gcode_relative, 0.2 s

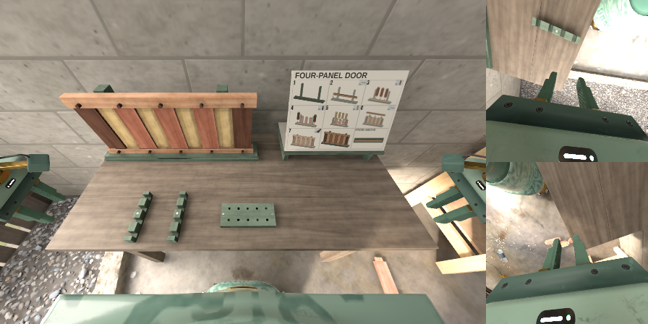R 286 -438 248, 0 0 -100, 98 -19 0, 24. L 295 431 250, 4 2 -100, -99 -13 -4, 39. Base. Head 0 51. Camera 142 0 606, 62 0 -78, 0 -100 0

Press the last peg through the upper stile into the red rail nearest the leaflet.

T2 G91 G1 X-9.3 Y8.5 Z-1.3 A-0.7 B0.7 C2.5 S39.0
